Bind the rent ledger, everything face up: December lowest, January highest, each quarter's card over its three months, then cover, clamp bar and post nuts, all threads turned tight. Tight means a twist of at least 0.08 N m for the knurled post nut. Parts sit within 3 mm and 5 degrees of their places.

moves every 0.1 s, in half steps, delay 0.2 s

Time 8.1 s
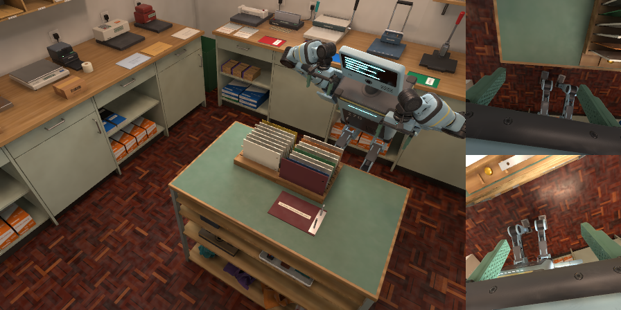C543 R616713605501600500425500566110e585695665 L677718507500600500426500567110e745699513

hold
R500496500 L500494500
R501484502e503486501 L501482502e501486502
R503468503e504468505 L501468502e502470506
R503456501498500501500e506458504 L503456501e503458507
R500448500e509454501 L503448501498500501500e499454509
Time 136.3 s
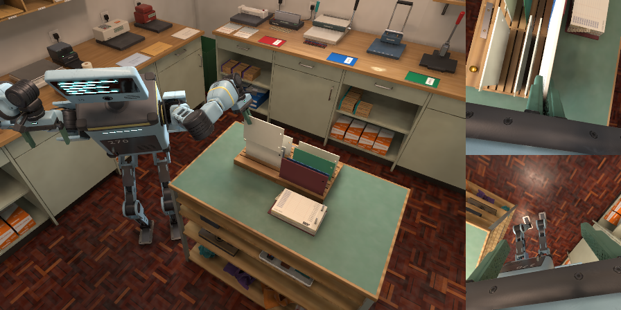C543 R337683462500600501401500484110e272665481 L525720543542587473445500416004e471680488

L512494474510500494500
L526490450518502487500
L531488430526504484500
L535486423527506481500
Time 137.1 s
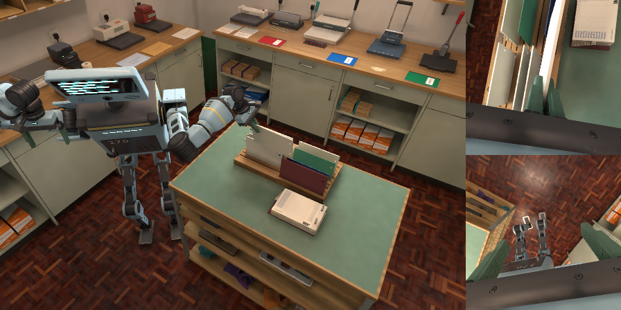C543 R337683462500600501401500484110e272665481 L535717522555583494445531423004e455698476

L535516423531504480500
L535524424530502482500
L536532426530500482500e477576507
L534540425529502480500e481576512
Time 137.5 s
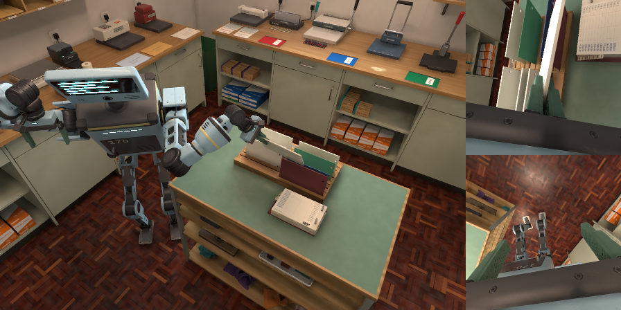C543 R337683462500600501401500484110e272665481 L543720505567574512450556434004e446717474

L532548426529502480500e487578516
L532552428531500480500
L532554432531500480500
L530558437530500482500
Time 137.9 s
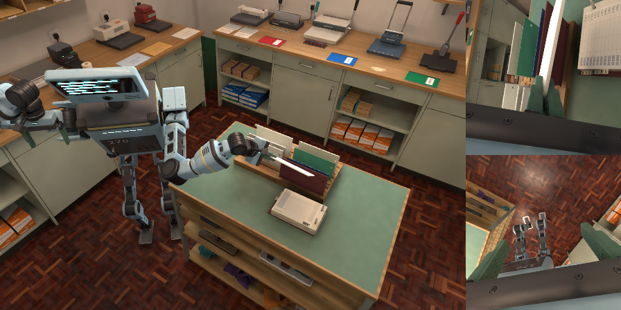C543 R337683462500600501401500484110e272665481 L550730489576559527459576449004e442734476

L525558443530500482500
L523558448529502480500
L522560455529502480500
L517560461530502482500
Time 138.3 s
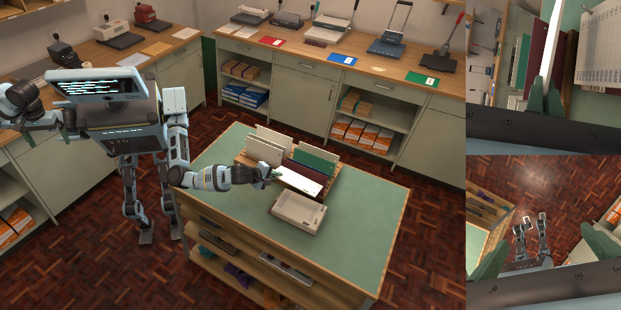C543 R337683462500600501401500484110e272665481 L556742476583540540471590468004e445749482

L515558466530502482500
L514556469530502482500
L512546476525502486500
L509534484516502492500
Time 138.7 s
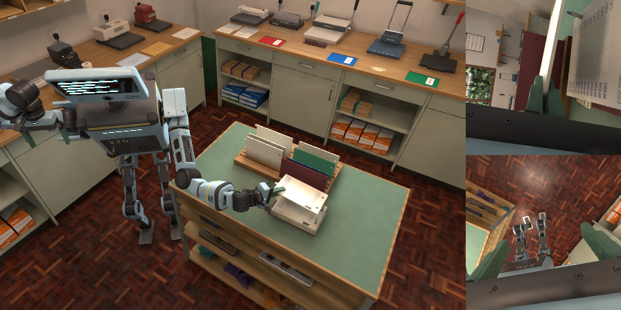C543 R337683462500600501401500484110e272665481 L560755467587518545484598490004e452759489

L503516490507500495500
hold
hold
hold
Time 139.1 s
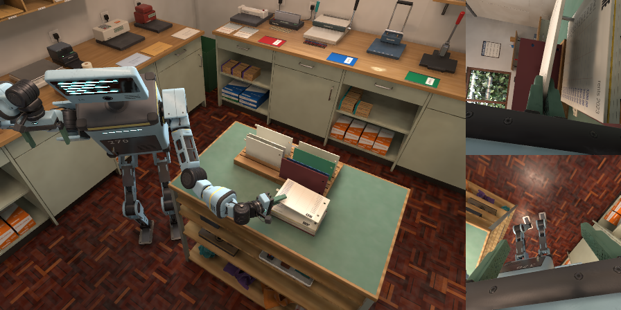C543 R337683462500600501401500484110e272665481 L561762464588508547490600500004e458762492

L500506500500502500500
L500512500
L498516501
L500518500
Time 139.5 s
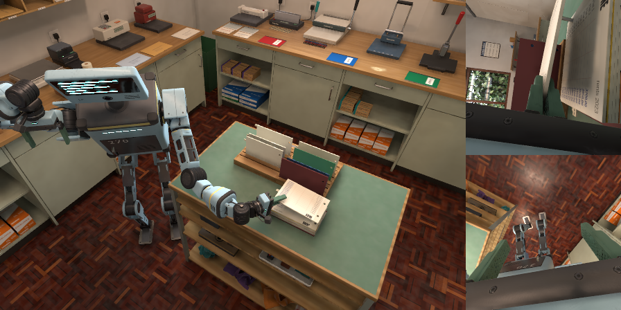C543 R337683462500600501401500484110e272665481 L561762464588509546490599500004e458762493

L500524500
L500528500
L500532500
L500530500500500500510
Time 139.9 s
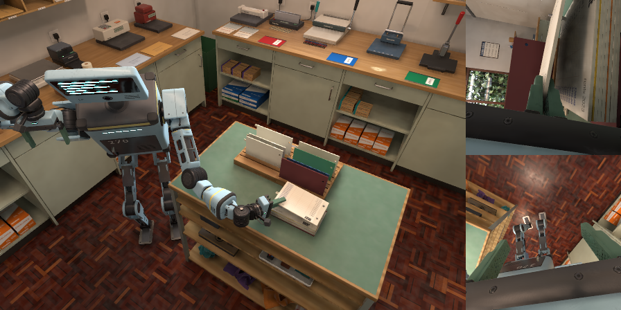C543 R337683462500600501401500484110e272665481 L561767464588509546490599500004e458763494

L500520500
hold
hold
hold
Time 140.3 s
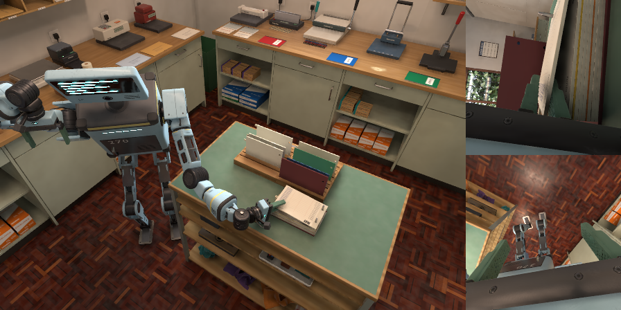C543 R337683462500600501401500484110e272665481 L561772464588509546490600500014e460764495

hold
hold
L468500484e475498490
L437500469e456500485
L420500458e449500485
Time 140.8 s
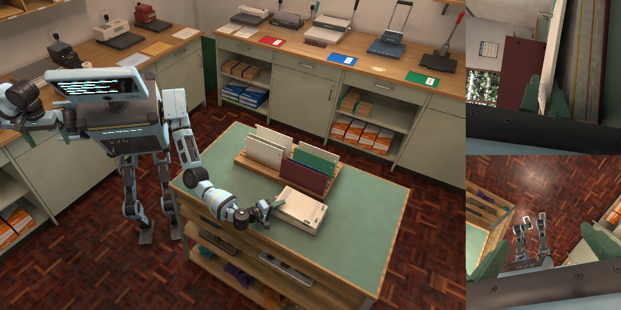C543 R337683462500600501401500484110e272665481 L561772464588509546490600500014e460764495

L423496461e454498486
L452478480494500502500
L484456504486498508500
L510434526479496512500
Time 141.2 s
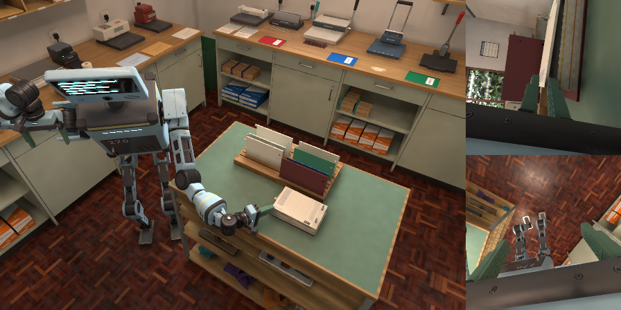C543 R337683462500600501401500484110e272665481 L546772456588509546490599500014e450764492

L525424542473496514500
L535430557470494516500
L541442568468492517500
L545456573467490515500
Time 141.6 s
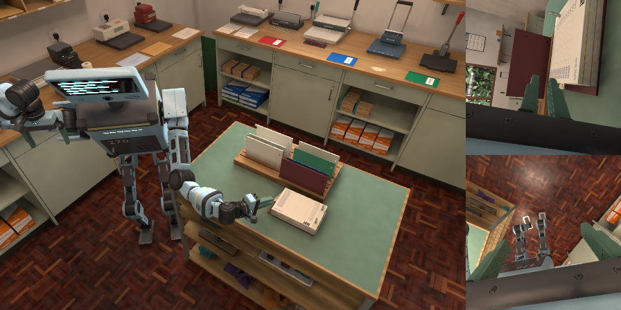C543 R337683462500600501401500484110e272665481 L546759461586523545482597485014e444760488

L546464577467490515500e522456479
L547470578468490517500e530450478
L546470577468490517500e540446482
L547472578468492517500e551444487
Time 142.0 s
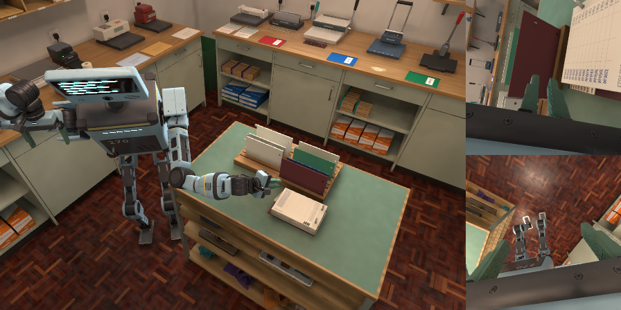C543 R337683462500600501401500484110e272665481 L556749476579544542473588461014e447752484

L550472580468494517500e556438489
L550474580468496517500
L549472578468500517500
L551474579468502517500
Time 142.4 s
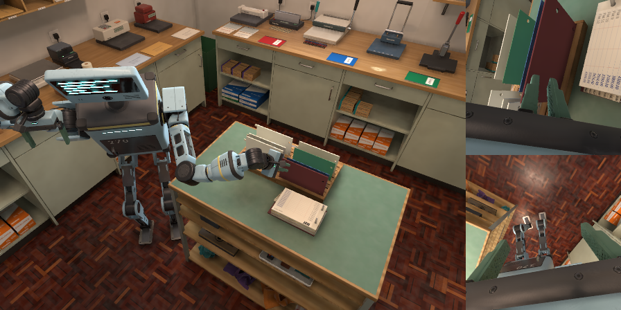C543 R337683462500600501401500484110e272665481 L567743494570563534465571439014e458740480

L551476579466502517500
L551476579466504517500
L549476578468508517500
L549476578467508515500
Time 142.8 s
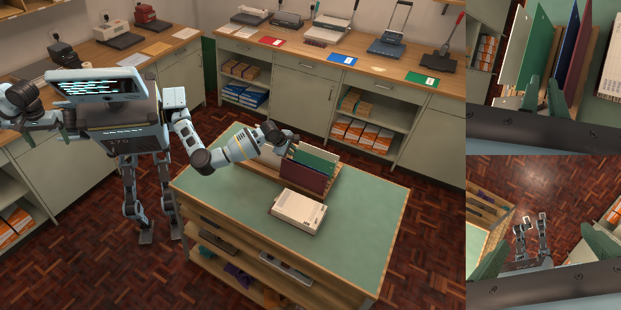C543 R337683462500600501401500484110e272665481 L578737511561577515457549424014e475723483

L548480576467508515500
L546498570468506517500
Re498500501 L541518563470504516500e568456590
L531530548475502512500
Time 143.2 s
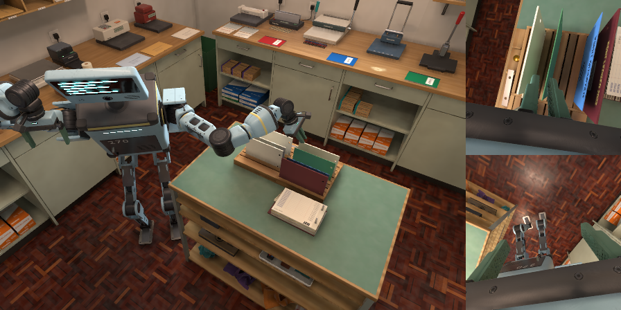C543 R337683462500600501401500484110e272665481 L589732527552585492448523418014e495707497

L518530531482500509500
L508520514491500505500
L503506503496500501500
hold
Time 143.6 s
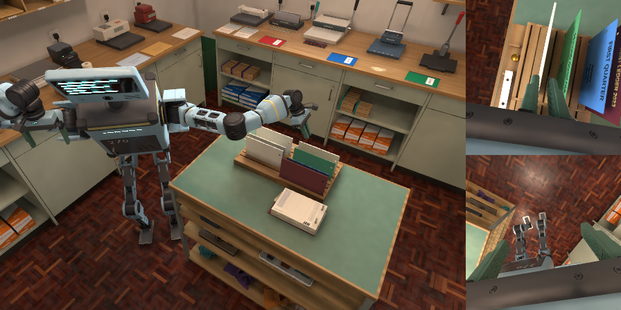C543 R337683462500600501401500484110e272665481 L596737538542587474445502416014e507701514

hold
L497526499
L497554499500498500500
L497574499
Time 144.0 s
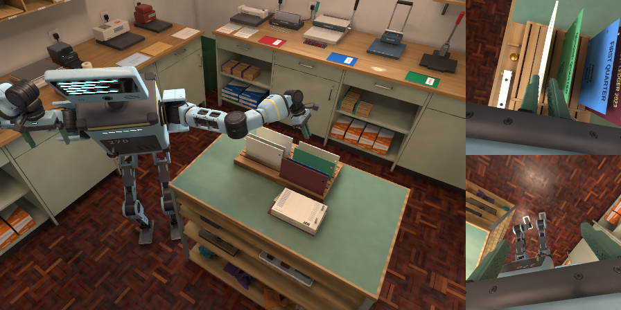C543 R337683462500600501401500484110e272665481 L596738539542587472445500416014e508701515

L498580501
L500568500
L501548502e497514497
L499524503
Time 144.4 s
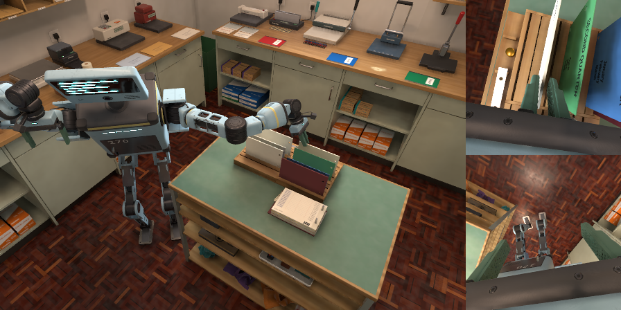C543 R337683462500600501401500484110e272665481 L596750538542587473446500416014e507708513

L498508501
L500500500
L500500500500500500486
L500500500
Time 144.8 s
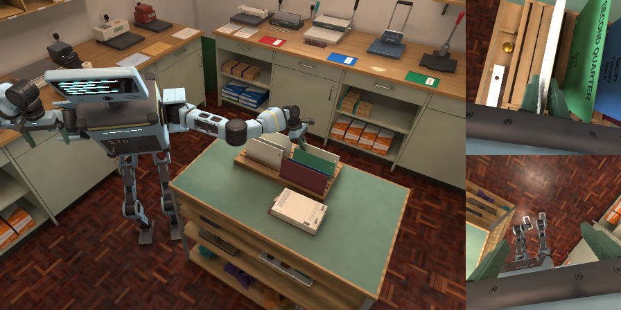C543 R337683462500600501401500484110e272665481 L595759539542587473446500416014e507709513

hold
hold
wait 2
L500470500
L500438500
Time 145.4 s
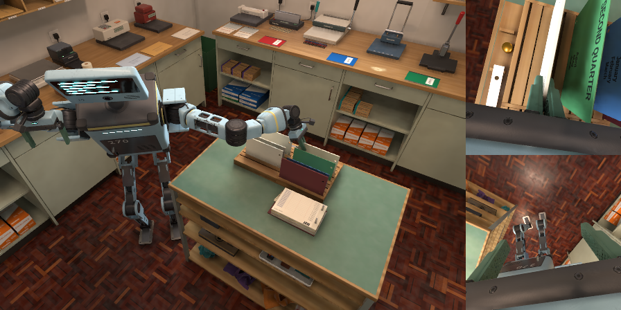C543 R337683462500600501401500484110e272665481 L595759539542587473446500416004e507710513

L500418500
L500412500
L500410500e499458509
L500412500e497456510
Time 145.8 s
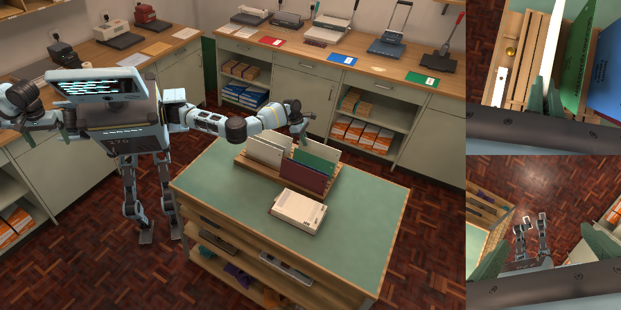C543 R337683462500600501401500484110e272665481 L595748539542587473446500416004e507706513

L500422500e501462513
L500436500
L502464499
hold
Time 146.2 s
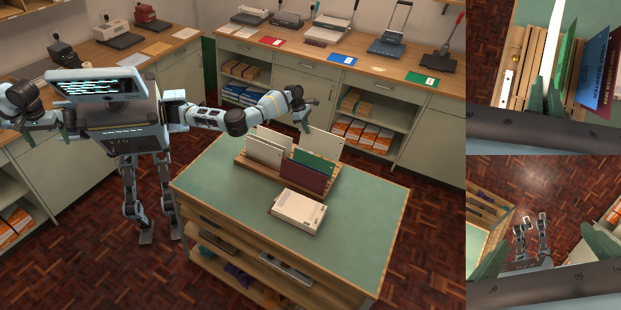C543 R337683462500600501401500484110e272665481 L595729539542587473446500416004e507697515

hold
L500500500
L497498497501500497500
L489494476510502492500
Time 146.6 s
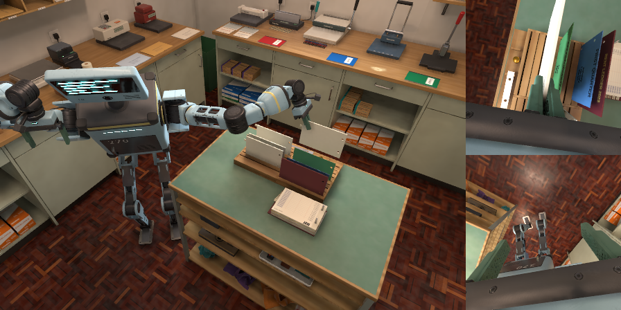C543 R337683462500600501401500484110e272665481 L596725539542587473446500416004e508695517

L480488454519504488500
L471484436526504484500
L469482430530504482500
L468482429531504482500
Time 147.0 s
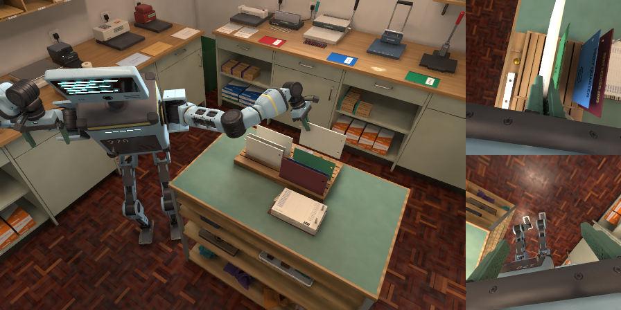C543 R337683462500600501401500484110e272665481 L593724534546586479445509417004e504697509

L468482429531504482500e436542434
L466486427531504482500e434542440
L466492427530504482500
L467498425529504480500
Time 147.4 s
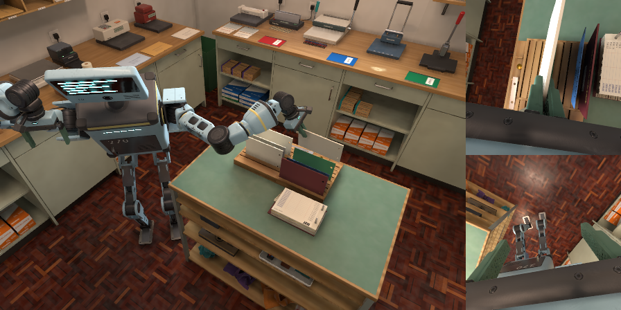C543 R337683462500600501401500484110e272665481 L586720518557582497446535424004e490706493

L467500425531502480500
L466510421531500482500
L464516422530500482500
L464522422530500482500
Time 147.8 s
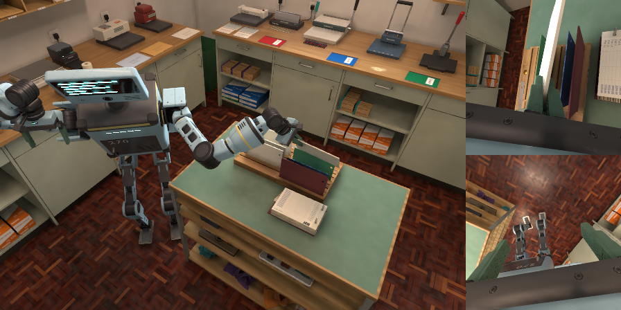C543 R337683462500600501401500484110e272665481 L579719502568572513451559436004e476719483

L464526422531500480500
L466534423531500480500
L468544429531500482500
L473554440531500482500
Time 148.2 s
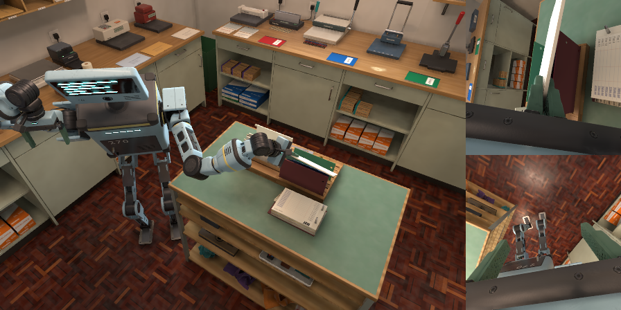C543 R337683462500600501401500484110e272665481 L571724485577556529461579452004e464734481

L476562449530500482500e478560521
L482574458530500482500e485558527
L485582467530502482500
L489590476530502482500
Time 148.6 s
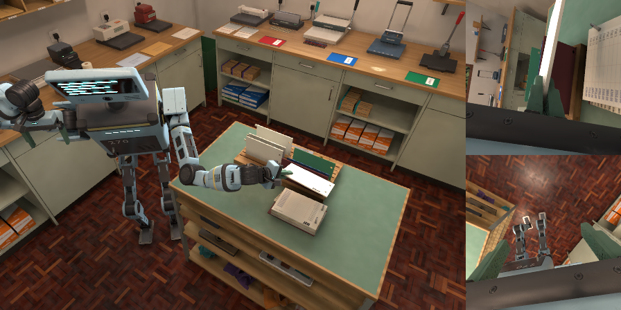C543 R337683462500600501401500484110e272665481 L565735471584537541473592472004e459748484

L493586481528502483500
L494572485523502487500
L496550491515502490500
L499524496509500495500
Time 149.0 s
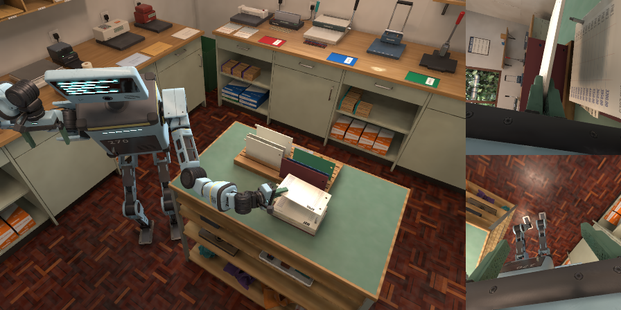C543 R337683462500600501401500484110e272665481 L562754465588515546486599494004e459761492

hold
L500498500
hold
L498502501
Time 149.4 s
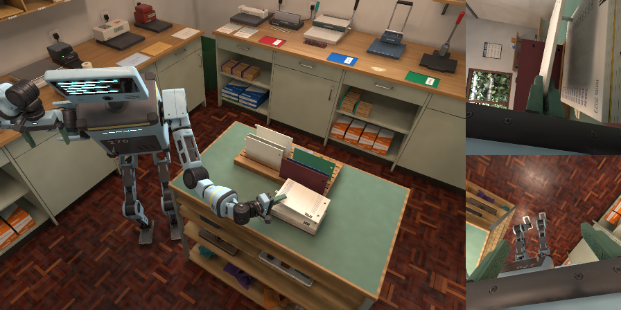C543 R337683462500600501401500484110e272665481 L561761464588508546490600502004e460764495

L498508501
L498516501
L498522501
L498526501
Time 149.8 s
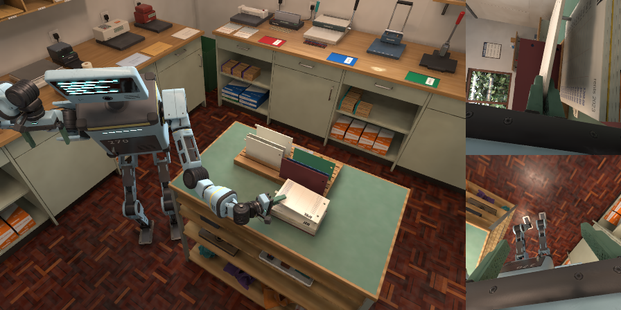C543 R337683462500600501401500484110e272665481 L561762464588508546490599502004e460764495

L500534500
L501538502500500500510
L500526500
hold
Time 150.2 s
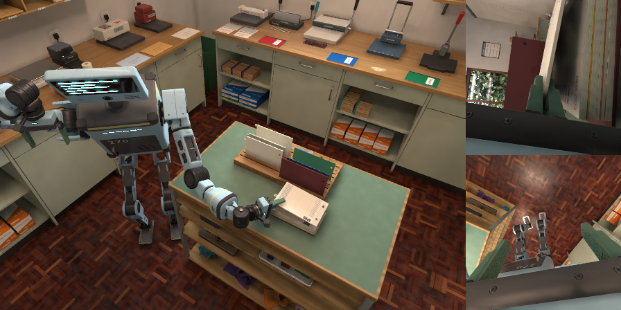C543 R337683462500600501401500484110e272665481 L561769464588508546490600502007e461765496

hold
hold
L500500500
hold
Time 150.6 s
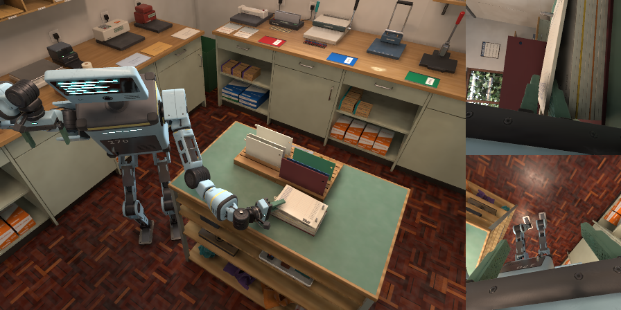C543 R337683462500600501401500484110e272665481 L561771464588508546490600502014e461765497

hold
L470500484
L438500468e458500484
L420500460
L426498462498500501500
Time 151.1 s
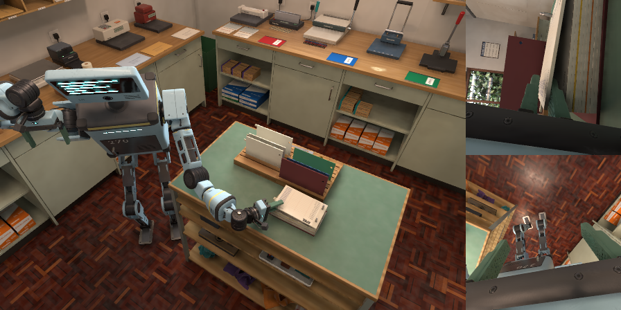C543 R338683462500600501401500484110e272665481 L557771462588508546490599502014e460765496

L453484484493500505500
L487464511486498508500
L514446537479498512500
L530432551473496514500
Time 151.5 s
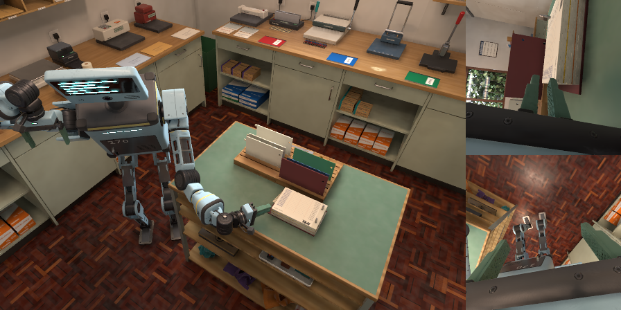C543 R337683462500600501401500484110e272665481 L544769457588512546488599498014e450765493

L536430561470494516500
L539434562468494517500
L539440564468494517500e511456472
L539446564467492515500
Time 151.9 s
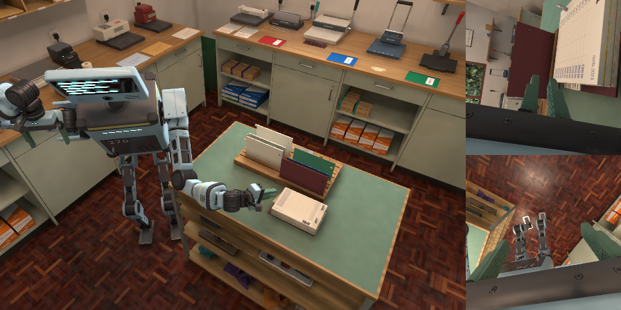C543 R337683462500600501401500484110e272665481 L550755468584531544477595477014e447763491

L537452563467490515500
L538454565468488517500
L539458564468490517500
L540460566468494517500
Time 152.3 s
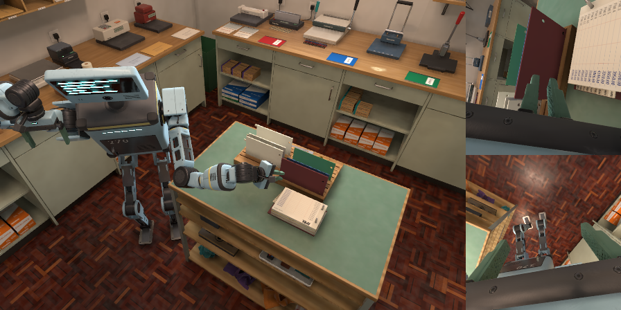C543 R337683462500600501401500484110e272665481 L559743482577551539469582453014e452753485

L540464566468496517500
L540466566468498517500
L542470565468500517500
L542472565466502517500
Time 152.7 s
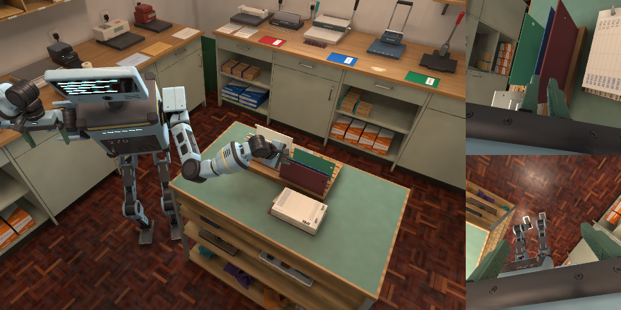C543 R337683462500600501401500484110e272665481 L568735496567569527462564433014e463739482

L541476563468504517500
L541480563468506517500
L541488562467508515500e569424540
L537500559467506515500
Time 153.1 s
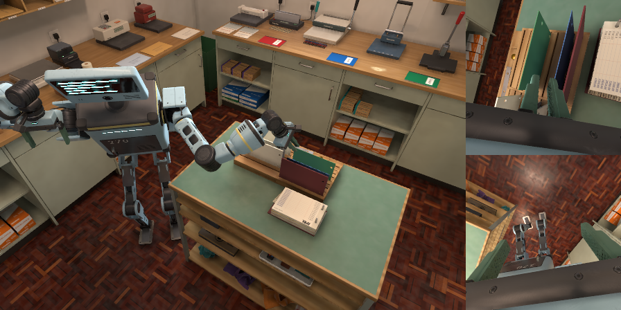C543 R337683462500600501401500484110e272665481 L577729510558581507453540421014e478722485

L533522552468504517500
L529540547468502517500
L522546535473502514500
L515540522482500509500
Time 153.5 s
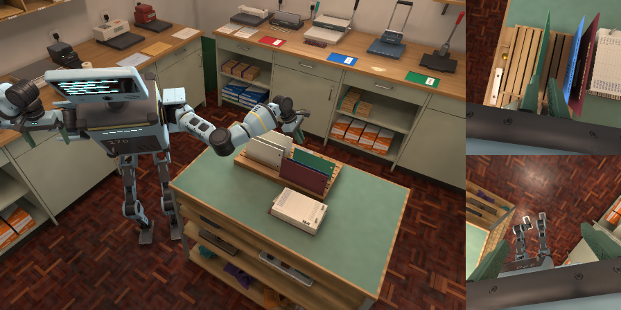C543 R337683462500600501401500484110e272665481 L585731522548586483447513416014e493708495

L508524510491500504500
hold
hold
hold
